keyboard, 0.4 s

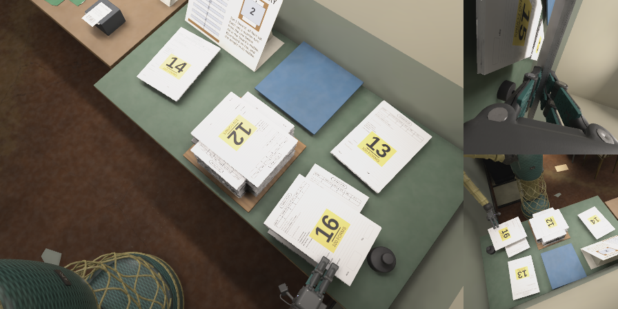R 210 1027 30, 59 13 80, 8 -99 11, 11. Base. Camera 1160, -6 93 35, 100 7 0

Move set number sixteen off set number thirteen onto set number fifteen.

> a31 f33 s17 x11
